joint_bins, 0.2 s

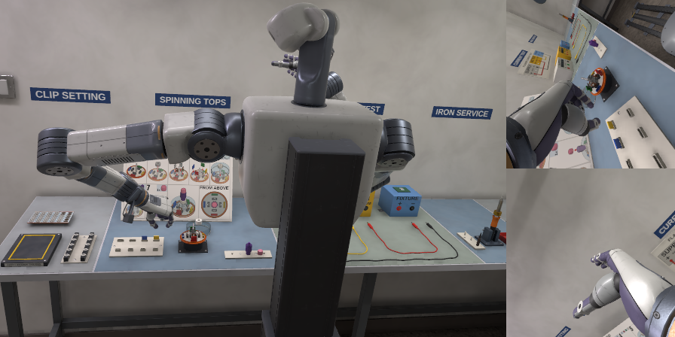R joints 51 16 -27 126 11 -66 119, 569 -32 1431, 50 86 12, 86 -51 8, 96, tips 15 -12 123, 21 106 124, 4 106 125, -13 107 122, -28 104 102. L joints 19 81 -59 103 133 -26 -121, 425 349 883, 45 -3 -89, -5 100 -6, 13, tips 15 -27 125, 15 -66 126, 7 -43 74, -10 -40 66, -22 -39 59. Torso joints 809. Base. Camera -884 260 1594, 92 -14 -35, -13 -99 8

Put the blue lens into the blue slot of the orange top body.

128 128 128 129 128 128 128 255 128 128 128 128 128 128 128 128 128 128 128 128 128 128 128 123 117 138 92 145 103 98 34 128 128 128 128 128 128 128 128 128 128 128 128 128 128 128 128 128 128 128
